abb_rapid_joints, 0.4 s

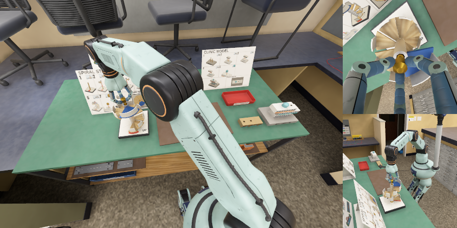R joints -38 44 53 -4 78 -167, 504 391 257, -1 1 -100, -90 -43 0, 21, tips 0 -18 146, 16 9 146, -16 9 146. Torso joints 285. Base. Camera 44 201 726, 58 -8 -81, -13 -99 0
MoveAbsJ [-37.8,43.8,52.6,-4.0,77.9,-167.1], vmax, fine, tool0;
g_MoveTo 21.0;
Set_thumb [0.0,-17.9,145.9];
Set_index [16.4,9.3,145.9];
Set_middle [-16.3,9.5,145.8];
Set_torso [284.7];
Set_base [0.0,0.0,0.0];

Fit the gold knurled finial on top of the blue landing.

MoveAbsJ [-37.7,44.1,54.4,-4.0,75.7,-167.1], vmax, fine, tool0;
g_MoveTo 6.3;
Set_thumb [0.0,-11.2,143.2];
Set_index [6.7,3.6,141.1];
Set_middle [-7.3,4.5,141.8];
Set_base [0.1,0.2,0.0];
